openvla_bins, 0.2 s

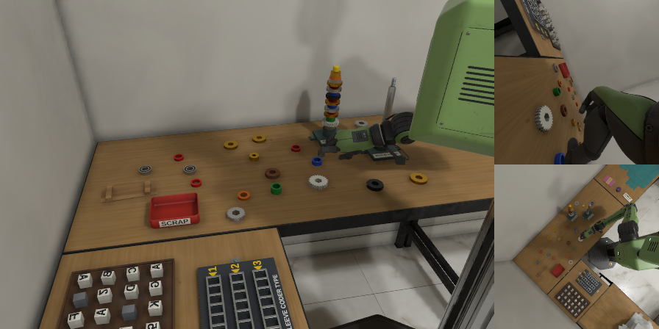R 245 -22 1136, -42 36 83, -90 -10 -41, 34, tips 16 14 109, 16 80 110, 6 44 74, -10 40 66. Base. Camera 704, -2 -83 -56

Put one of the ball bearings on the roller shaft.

108 122 136 113 144 149 90 128 128 128 128 128 128 128 128 128 128 128 128 128 128 128
